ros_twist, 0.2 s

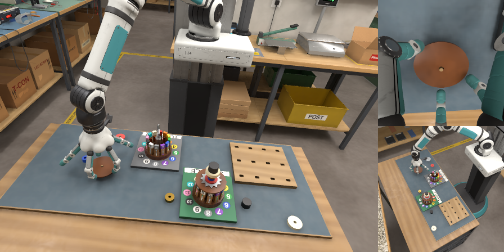R 573 -297 42, 0 0 -100, 85 52 0, 90, tips 0 -53 147, 112 -36 130, 31 43 147, -31 43 146, -112 -36 130. Base. Camera 1102 -19 639, -80 0 -60, -6 99 8

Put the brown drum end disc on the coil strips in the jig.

twist: {linear: {x: 0.001, y: 0.000, z: -0.003}, angular: {x: 0.00, y: 0.00, z: 0.00}}
gripper: {position: 0.075}
thumb: {thumb_x: 0.000, thumb_y: 0.034, thumb_z: 0.000}
index: {index_x: 0.000, index_y: 0.000, index_z: 0.000}
middle: {middle_x: -0.021, middle_y: -0.031, middle_z: 0.000}
ring: {ring_x: 0.021, ring_y: -0.028, ring_z: 0.000}
little: {little_x: 0.000, little_y: 0.000, little_z: 0.000}
cmd_vel: {linear: {x: 0.000, y: 0.000}, angular: {z: 0.00}}
